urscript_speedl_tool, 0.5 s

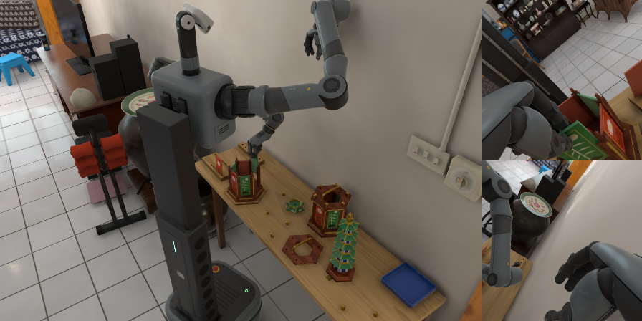R 271 595 1515, 1 100 0, -44 0 90, 38, tips 17 20 123, 26 74 125, 6 74 124, -13 40 67. L 19 1130 1580, -9 99 -5, 84 10 53, 0, tips 16 -39 124, 24 -54 125, 6 -55 124, -13 -42 56. Base. Camera 1345, -3 59 80, 100 4 0

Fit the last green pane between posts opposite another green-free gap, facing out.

speedl(in_tool([0.000, 0.000, 0.000, 0.00, 0.00, 0.00]), a=5) # right
rq_move(153) # right
set_thumb([0.000, 0.000, 0.000]) # right
set_index([0.000, 0.000, 0.000]) # right
set_middle([0.000, 0.000, 0.000]) # right
set_ring([0.000, 0.000, 0.000]) # right
speedl(in_tool([-0.001, 0.012, 0.109, -0.01, 0.00, 0.00]), a=5) # left
rq_move(255) # left
set_thumb([0.000, 0.000, 0.000]) # left
set_index([0.000, 0.000, 0.000]) # left
set_middle([0.000, 0.000, 0.000]) # left
set_ring([0.000, 0.000, 0.000]) # left
set_base([0.000, 0.000, 0.000])
